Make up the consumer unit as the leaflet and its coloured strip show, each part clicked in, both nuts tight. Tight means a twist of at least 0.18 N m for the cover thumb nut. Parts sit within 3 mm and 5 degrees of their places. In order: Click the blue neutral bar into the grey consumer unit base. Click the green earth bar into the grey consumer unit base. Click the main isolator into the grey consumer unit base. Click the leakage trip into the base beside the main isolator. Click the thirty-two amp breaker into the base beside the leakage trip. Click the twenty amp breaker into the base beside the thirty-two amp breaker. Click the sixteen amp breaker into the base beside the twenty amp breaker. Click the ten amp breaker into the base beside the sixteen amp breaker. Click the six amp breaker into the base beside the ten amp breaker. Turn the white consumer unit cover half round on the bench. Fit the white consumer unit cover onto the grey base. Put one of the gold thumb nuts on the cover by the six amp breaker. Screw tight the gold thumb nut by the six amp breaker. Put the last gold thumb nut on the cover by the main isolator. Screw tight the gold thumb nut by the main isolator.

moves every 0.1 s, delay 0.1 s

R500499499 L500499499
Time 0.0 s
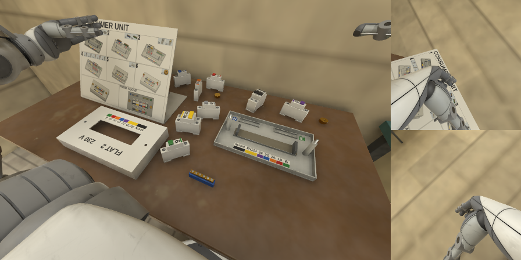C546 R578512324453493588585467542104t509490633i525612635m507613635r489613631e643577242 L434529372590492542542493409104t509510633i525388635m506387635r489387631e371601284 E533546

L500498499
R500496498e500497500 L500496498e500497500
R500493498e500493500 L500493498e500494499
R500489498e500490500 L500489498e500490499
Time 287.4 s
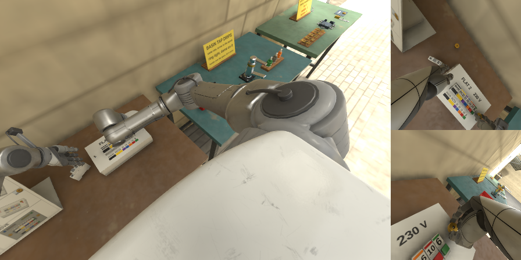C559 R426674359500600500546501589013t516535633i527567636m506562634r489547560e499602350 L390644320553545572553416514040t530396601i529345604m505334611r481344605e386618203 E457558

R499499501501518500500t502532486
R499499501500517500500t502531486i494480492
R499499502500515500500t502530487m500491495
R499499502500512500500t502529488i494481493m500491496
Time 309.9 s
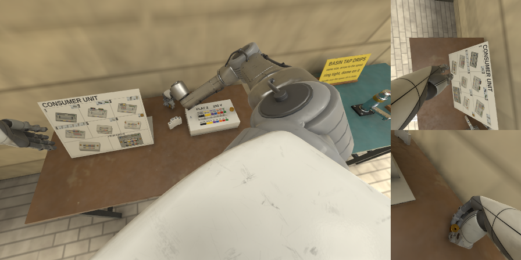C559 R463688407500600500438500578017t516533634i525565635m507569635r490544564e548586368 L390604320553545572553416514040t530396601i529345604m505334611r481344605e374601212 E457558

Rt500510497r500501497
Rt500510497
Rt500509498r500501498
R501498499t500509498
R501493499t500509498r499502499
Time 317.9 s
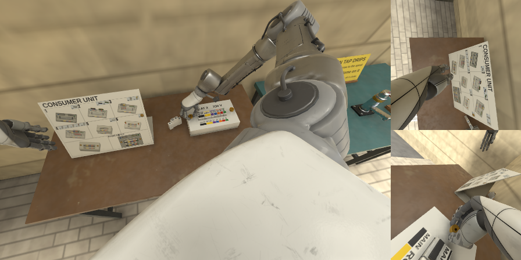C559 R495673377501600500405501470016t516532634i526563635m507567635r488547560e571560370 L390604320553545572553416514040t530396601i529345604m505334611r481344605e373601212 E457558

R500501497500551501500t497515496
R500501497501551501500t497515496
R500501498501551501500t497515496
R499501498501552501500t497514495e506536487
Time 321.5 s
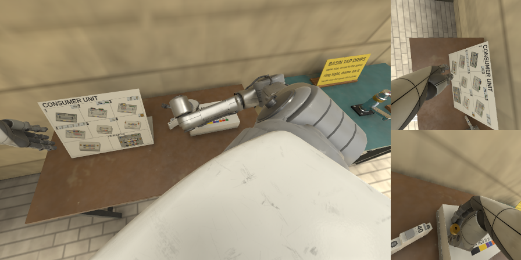C559 R494673377500600501540500592031t515528634i526574635m507576635r489544566e570604354 L390604320553545572553416514040t530396601i529345604m505334611r481344605e373601212 E457558

R501500498500488500500r500500504
R501500498500478500500
R502500499500469500500
R502499500500460500500e527466507
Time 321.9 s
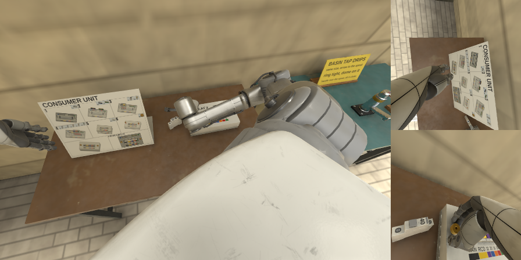C559 R494674377500600501517499599032t515527634i526575635m507575635r489544571e574600354 L390604320553545572553416514040t530396601i529345604m505334611r481344605e374601212 E457558

R502499499499452500500
R502498499499448501500
R502498499499447501500e523457505
R502498499499447501500
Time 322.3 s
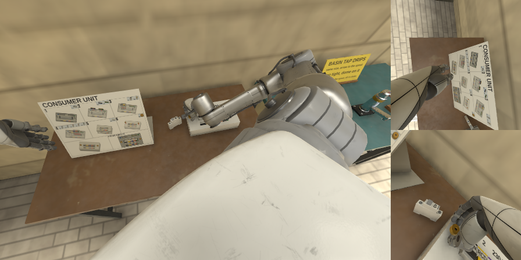C559 R495673377501600500448500585032t515527634i526575635m507575635r489544571e585585357 L390604320553545572553416514040t530396601i529345604m505334611r481344605e373601212 E457558

R502498500499446501500
R502498500499446501500
R501498500499447501500
R500497501499447501500e458462527
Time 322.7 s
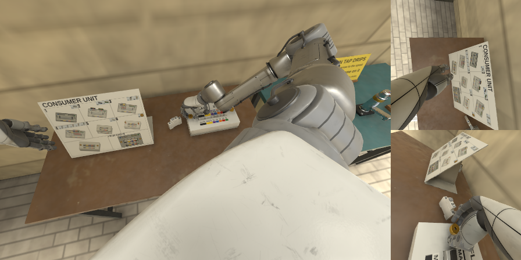C559 R495673377501600501402501522032t515527634i526575635m507575635r489544571e587569361 L390604320553545572553416514040t530396601i529345604m505334611r481344605e373601212 E457558

R501497502499447501500
R502498501499447499500
R501498501499447499500
R501498500499446499500
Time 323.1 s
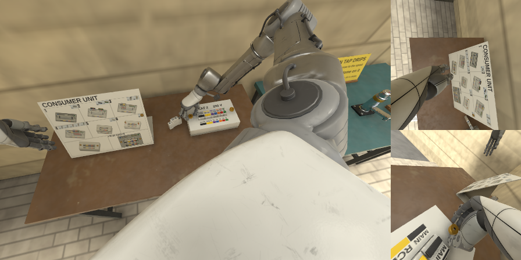C559 R495673377499600501416500445032t515527634i526575635m507575635r489544571e569558371 L390604320553545572553416514040t530396601i529345604m505334611r481344605e373600212 E457558

R500499500500446499500
R499499500500446498500
R499499500500447498500
R498499499500447499500
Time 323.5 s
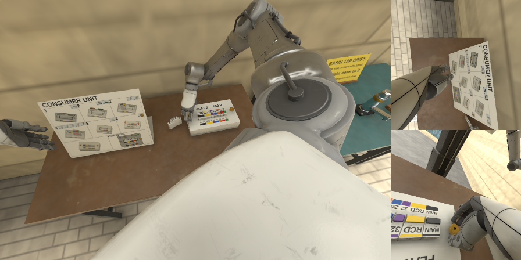C559 R495673377499600501482500402032t515527634i526575635m507575635r489544571e548559375 L390604320553545572553416514040t530396601i529345604m505334611r481344605e373600212 E457558

R499499499500446499500
R499499499501451498500
R499500499501457498500e468499497
R499500499500466499500e482503497
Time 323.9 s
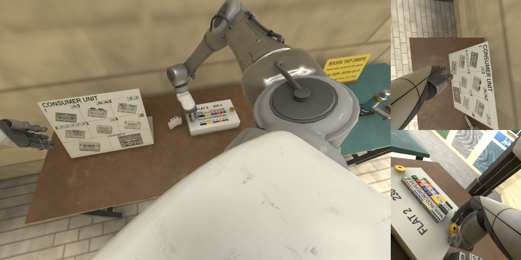C559 R495673377499600500554501416032t515527634i526575635m507575635r489544571e531559375 L390604320553545572553416514040t530396601i529345604m505334611r481344605e374601212 E457558

R500500499500475499500
R500500499501485499500
R499499499501494499500
hold
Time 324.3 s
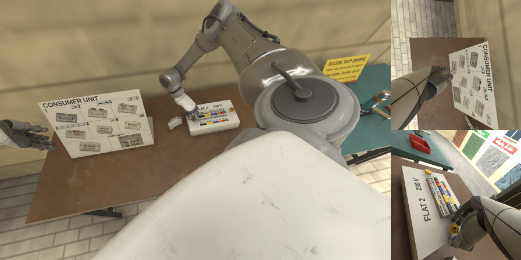C559 R495673377500600500578501437032t515527634i526575635m507575635r489544571e525559374 L390605320553545572553416514040t530396601i529345604m505334611r481344605e374601212 E457558

hold
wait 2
Rt500501500i500498500m500498500
R501499500t501504500i500495500m500495500
Rm500495500
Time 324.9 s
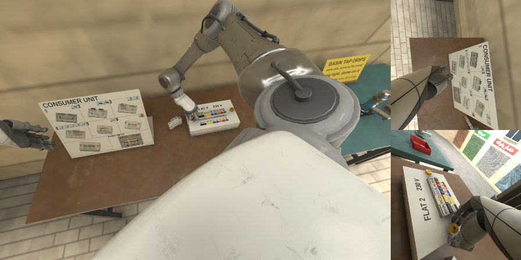C559 R495673377500600500578500437030t515527634i526573635m507573635r489544571e524559374 L390605320553545572553416514040t530396601i529345604m505334611r481344605e374601212 E457558

Rt501504500i500495500m500495500
Rt500503500i500495500m500496500
Rt500503501i499500500m500499500
Rt500503501i500501500
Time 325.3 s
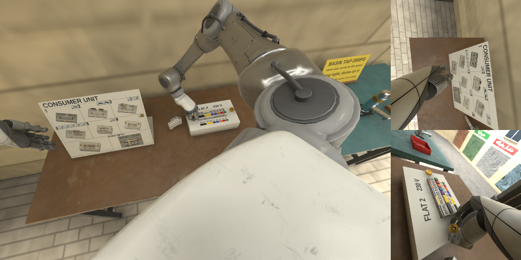C559 R495673378500600500578500437021t515532635i526569636m507569636r489544571e524559374 L390605320553545572553416514040t530396601i529345604m505334611r481344605e374601212 E457558

Rt500502499i500497499m500497499
Rt500507497i499493498m500494498r500500498
R501500499t500506498r500500497
Rt500508498i499494499m500494498r500500497
Rt500509498i499494499r500500497
R500499499500502500500t500509497r500500497
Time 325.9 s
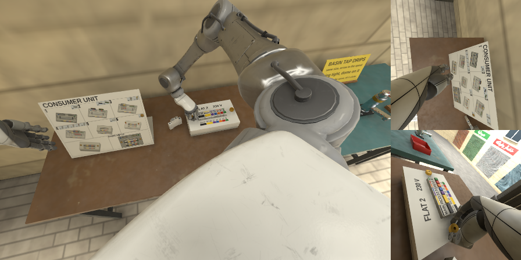C559 R495673378500600500578500437018t516533634i526568635m507567635r489544568e524559374 L390605320553545572553416514040t530396601i529345604m505334611r481344605e374601212 E457558

R500499499500508500500t500509497r500500497
R500499500500517500500t500509497r500501497
R501499500500527501500t500509498r500501497
R501499499500535501500t500509498r500501497
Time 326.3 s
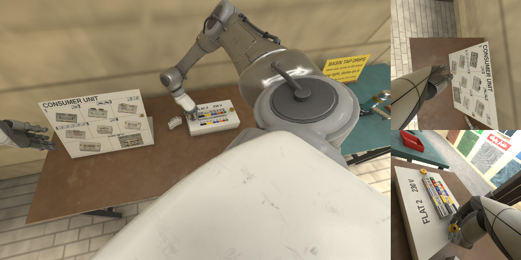C559 R495673377501600500565500424018t516533634i526568636m507567635r489544564e529561374 L390605320553545572553416514040t530396601i529345604m505334611r481344605e374601212 E457558

R501500499500544501500t500511497i499493498r500501497
R501500500500551500500t501513496m499494497
R501499500500553501500t501514496i499493498r500501499
R501499500500554501500t500514496
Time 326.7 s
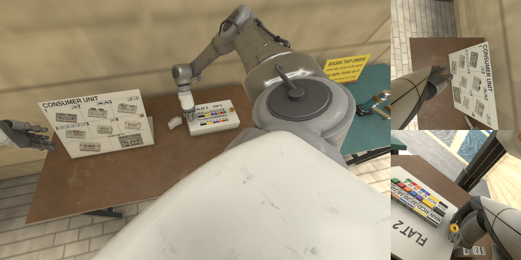C559 R495674377501600500503500400017t516533634i526567636m506566635r489546561e545564374 L390605320553545572553416514040t530396601i529345604m505334611r481344605e374601211 E457558

R501499499500554501500t500513496
R501499499501554501500t500513496i498492497m500494498e549494492
R501499499501553501500t500513496
R501499499501553501500t500513496
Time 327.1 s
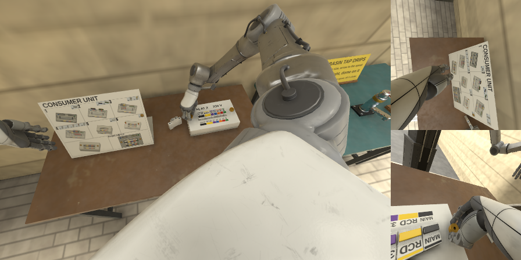C559 R495673377501600500430501429017t516533634i526567635m506566635r489546560e565561371 L390604320553545572553416514040t530396601i529345604m505334611r481344605e373601212 E457558

R501499499501553501500t500513496i499492498
R501499499501554501500t500513496
R501499499501554501500t500513496
R501499498501553501500t500514496
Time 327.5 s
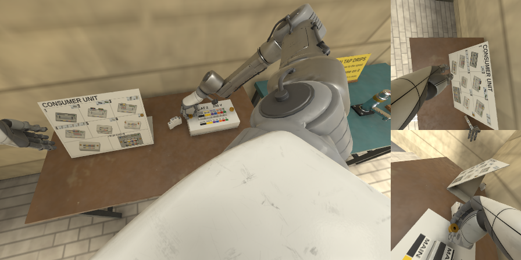C559 R495673378501600499400501491017t516533634i526567635m506566635r489546560e578561367 L390604320553545572553416514040t530396601i529345604m505334611r481344605e373601212 E457558

R501499498501553500500t500514496
R501500499501553500500t500514496e508531488
R500500498501554500500t500513496
R500499498501554500500t500513496e486536496
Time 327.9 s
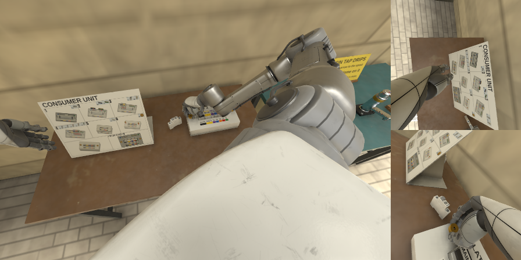C559 R495673378500600498424501565017t516533634i526567636m506566635r489546560e588573360 L390604320553545572553416514040t530396601i529345604m505334611r481344605e373601212 E457558

R500499498501553499500t500514496m500495498
R500500498501551499500t500514496e471540498
R500499498501546499500t500514496
R500499498501538498500t500514496
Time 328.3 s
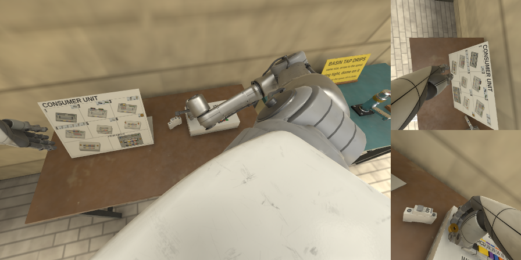C559 R495673377498600499493501600017t516533634i526567636m506566635r489546560e580589358 L390604320553545572553416514040t530396601i529345604m505334611r481344605e373601212 E457558

R500500499501529498500t499514496e476522498
R500499499501520499500t499514496
R500499499500510499500t499514496
Rt499514495
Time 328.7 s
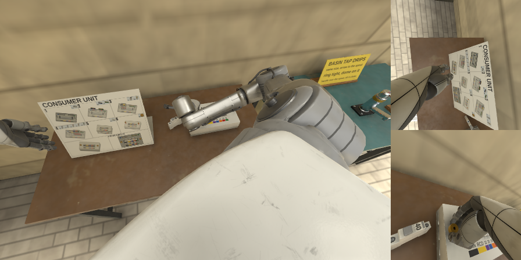C559 R495673377499600500538500592017t516533634i526567635m506566635r489546560e571599357 L390604320553545572553416514040t530396601i529345604m505334611r481344605e374601212 E457558

R501499499500501500500t499514496
Rt499514496
Rt499514496
Rt499510497i499494498m500497499
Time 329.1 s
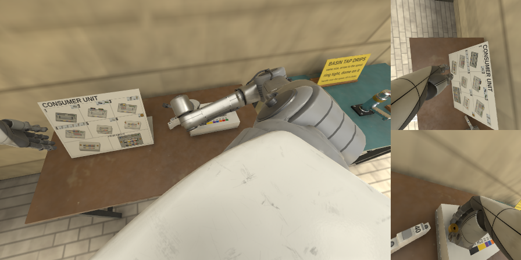C559 R495673377500600500541500591017t516533634i526567636m506566635r489546560e570599356 L390604320553545572553416514040t530396601i529345604m505334611r481344605e374601212 E457558

Rt500503500i500498500m500499500
Rt500499500i500501500m500501500
hold
R500500499t500499500i500501500m500501500
Ri500501500m500501500
Rt500497500i500503500m500504500
Rt499495500i499506500m500507500r500499504
Rr500498506
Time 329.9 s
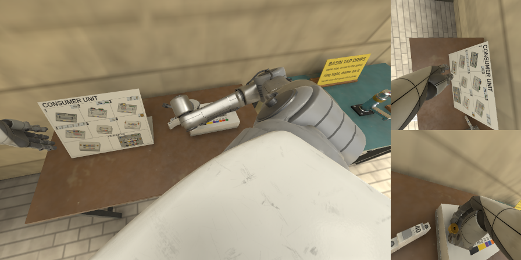C559 R495673377500600500541500591025t515529634i527571636m506570635r489546561e570600356 L390604320553545572553416514040t530396601i529345604m505334611r481344605e373601212 E457558

Rt500498500r500498507
Rr500499506
hold
R501499499500498500500r500500503
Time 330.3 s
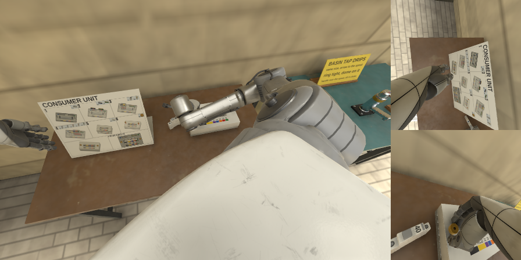C559 R495673377500600500541500591032t515526634i526575636m506574635r489544569e570600356 L390604320553545572553416514040t530396601i529345604m505334611r481344605e373601212 E457558

R501499499500491500500
R500499499500483500500
R500499499500473500500
R501499499500465501500e523473504
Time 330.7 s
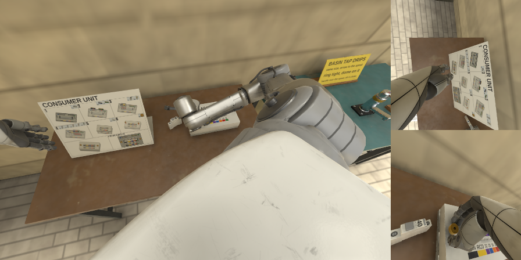C559 R495673377500600500523500597032t515526634i526575636m506574635r489544571e573597357 L390604320553545572553416514040t530396601i529345604m505334611r481344605e374601212 E457558

R501500499500456501500
R501499499500450501500e527461503
R501498499500448501500
R501498499500447501500
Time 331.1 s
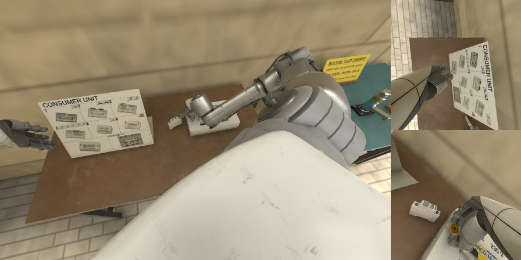C559 R495673377501600500457500590032t515526634i526575636m506574635r489544571e583584359 L390604320553545572553416514040t530396601i529345604m505334611r481344605e373601212 E457558

R501499499499446501500
R502499500499446501500
R501498500499447501500
R500497500499447501500
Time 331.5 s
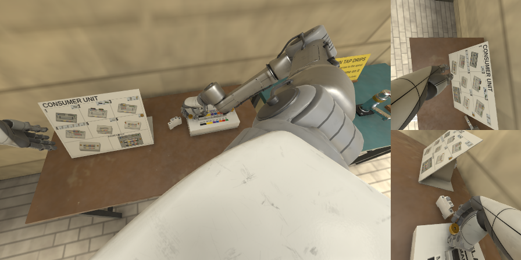C559 R496674377501600501405501532032t515526634i526575636m506574635r489544571e587570361 L390604320553545572553416514040t530396601i529345604m505334611r481344605e373601212 E457558

R499497501499447501500e458475524
R500497502499447500500
R502499500499447499500
R500498500499447499500
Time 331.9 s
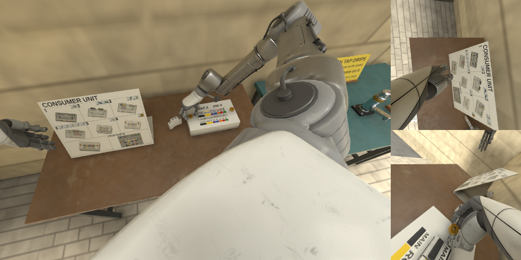C559 R495673377500600501411500454032t515526634i526575636m506575635r489544571e573560369 L390604320553545572553416514040t530396601i529345604m505334611r481344605e373601212 E457558

R500499500499447499500
R499499500500446499500
R498499499500447499500
R498499499500447499500
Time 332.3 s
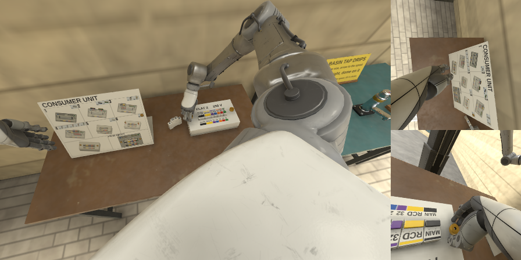C559 R496673377499600500471500404032t515526634i526575636m506575635r489544571e553561374 L390604320553545572553416514040t530396601i529345604m505334611r481344605e373601212 E457558

R498499499500447499500e448500502
R499499499501448498500
R498499499501454498500
R498500499500461499500
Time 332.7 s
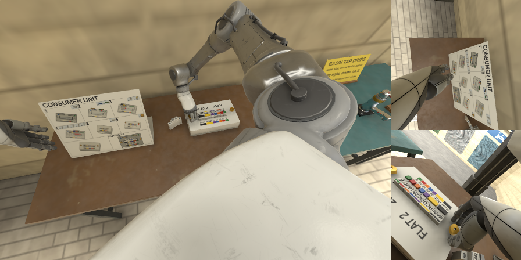C559 R496673377499600500547501412032t515526634i526575636m506575635r489544571e534561375 L390604320553545572553416514040t530396601i529345604m505334611r481344605e374601212 E457558

R499500499500471499500
R500500499501480499500
R500499499501489499500
hold
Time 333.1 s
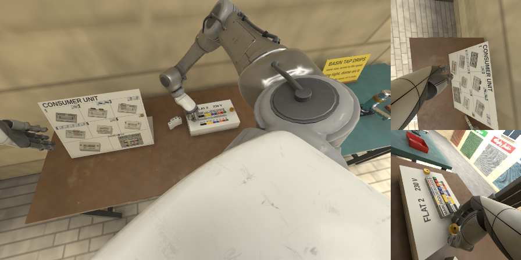C559 R495673378500600500577500437032t515526634i526575636m506575635r489544571e524559374 L390604320553545572553416514040t530396601i529345604m505334611r481344605e374601212 E457558

R500499499500500500500
hold
Rt500502500i500496500m500498500
Rt501504500i500493500m500495500
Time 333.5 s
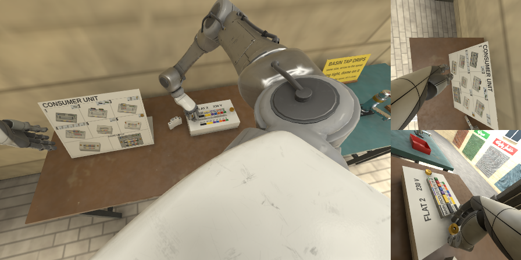C559 R495673378500600500577500437032t515526634i526575636m506574635r489544571e524559374 L390604320553545572553416514040t530396601i529345604m505334611r481344605e374601212 E457558

Rt501504500i500493499m500495500
Rt501504500i500495499m500495500
Rt501503500i500497500m500496500
Rt501503500i499500500
Rt500503499i499498499m500498499
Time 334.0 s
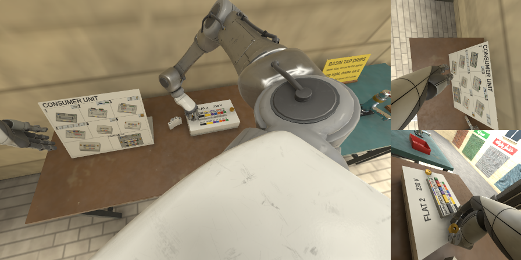C559 R495673377500600500577500437020t515531634i526568636m506568636r489544571e524559374 L390604320553545572553416514040t530396601i529345604m505334611r481344605e374601212 E457558

Rt501509497i499495498m500496497r500500497
Rt501515496i499492498m500493497
R500499499t501514496r500500497
R500499499t501514496r500500497
Rt501513496m500493497r500500497
